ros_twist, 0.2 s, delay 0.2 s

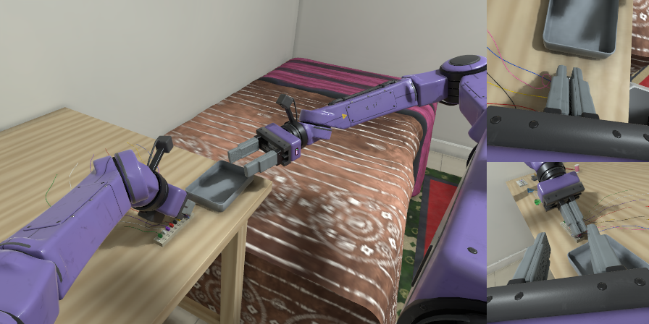R 501 -99 104, 29 94 -17, 96 -29 0, 50. L 553 16 30, 11 -67 -73, -99 -16 0, 7. Camera 150 371 486, 50 -67 -54, -78 -62 5

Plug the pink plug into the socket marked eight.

right_twist: {linear: {x: -0.007, y: -0.034, z: 0.032}, angular: {x: 0.00, y: 0.00, z: 0.00}}
right_gripper: {position: 0.050}
left_twist: {linear: {x: 0.000, y: 0.000, z: 0.000}, angular: {x: 0.03, y: -0.03, z: 0.00}}
left_gripper: {position: 0.022}
